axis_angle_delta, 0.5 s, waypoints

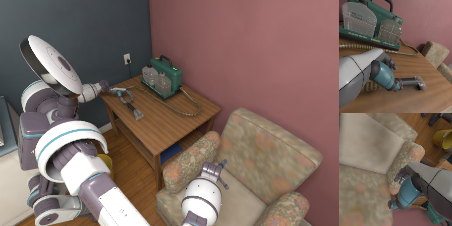R 702 -467 850, 95 10 -31, -32 40 -86, 70, tips 21 13 153, 30 103 154, 6 104 154. L 596 498 776, 2 -82 -57, -100 -3 1, 38, tips 29 -33 152, 29 -98 155, 7 -86 151. Base. Camera 119 -726 1797, 45 57 -68, 79 -62 0

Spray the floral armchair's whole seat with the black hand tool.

right gripper: 7.0; thumb: 0.0 0.0 0.0; index: 0.0 0.0 0.0; middle: 0.1 0.0 0.0
left position: 0.2 -2.6 -3.4; rotation: 0.34 0.00 0.94 0.1; gripper: 5.7; thumb: -0.8 1.4 0.1; index: 0.0 0.1 0.0; middle: -0.1 -1.2 0.4
base: 0.0 0.0 0.0
